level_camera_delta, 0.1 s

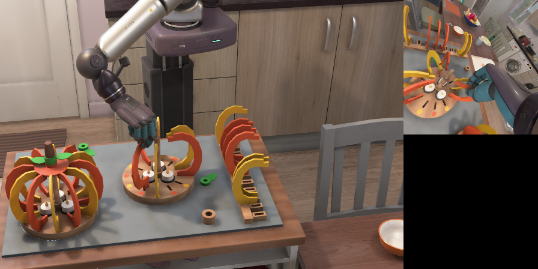R -145 881 1290, 3 100 2, 91 -2 -42, 1, tips 15 41 124, 21 58 125, 4 57 126, -10 40 66, -22 39 59. Base. Camera 1076, 1 56 83, 100 -1 0

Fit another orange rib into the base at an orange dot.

R500506500500500500499t500511496i500495498m500495498r500500500l500500500
